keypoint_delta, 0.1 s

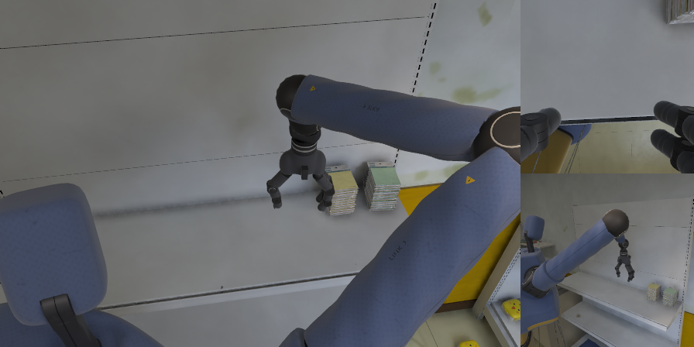R 98 862 837, 0 100 0, 100 0 4, 90, tips 0 -57 177, 15 55 178, -15 56 178. Base. Camera 1082, 0 67 74, 100 1 0

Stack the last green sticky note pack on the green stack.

done
